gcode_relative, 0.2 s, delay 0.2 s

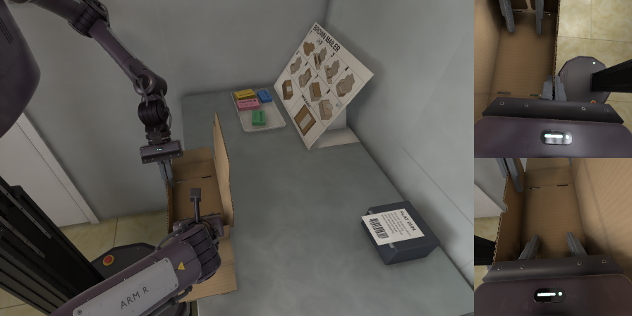R 380 -48 819, 0 72 -70, 100 1 1, 56. L 304 79 837, 4 -57 -82, -100 -1 -4, 2. Base. Camera 417 -467 1456, 12 70 -71, 98 -19 -2

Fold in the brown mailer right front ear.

T1 G91 G1 X0.0 Y0.0 Z0.0 A0.0 B0.0 C0.0 S56.4
T2 G91 G1 X0.0 Y0.0 Z0.0 A0.0 B0.0 C0.0 S23.5
